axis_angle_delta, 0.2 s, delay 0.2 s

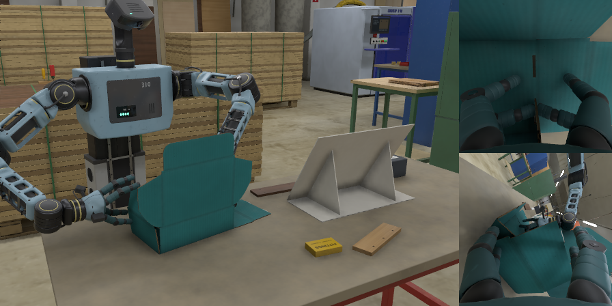R 394 -172 916, -1 100 -6, 37 6 93, 112, tips 19 -64 132, 19 66 131, -19 66 131, -19 -67 131. L 444 93 810, -20 6 -98, 2 100 6, 64, tips 19 50 131, 19 -30 124, -19 -6 104, -19 8 106. Base. Camera 1470 -635 1388, -76 58 -28, 61 79 0

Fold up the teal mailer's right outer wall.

right position: 0.1 0.2 -0.2; rotation: 0.29 0.96 0.00 0.6; thumb: 0.0 -0.2 -0.1; index: 0.0 0.1 0.0; middle: 0.0 0.0 0.0; ring: 0.0 0.2 0.1
left position: -0.1 0.0 -1.3; rotation: -0.94 -0.35 -0.07 1.2; gripper: 6.5; thumb: -0.1 -0.6 0.1; index: 0.0 -0.7 0.3; middle: 0.0 0.5 -0.2; ring: 0.0 -0.7 -0.3
base: 0.0 0.0 0.0
